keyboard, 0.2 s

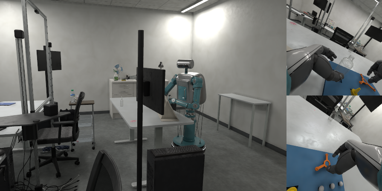R 111 563 2794, 0 100 0, -96 0 30, 22, tips 15 21 124, 15 72 126, 6 43 74. L 197 552 2612, -58 34 74, 79 0 62, 58, tips 15 -10 124, 24 -83 126, 6 -83 125. Base. Camera 626, 0 17 99, 100 -1 0

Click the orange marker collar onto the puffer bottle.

R> f6 x1 L> a4 f2 w3 e3
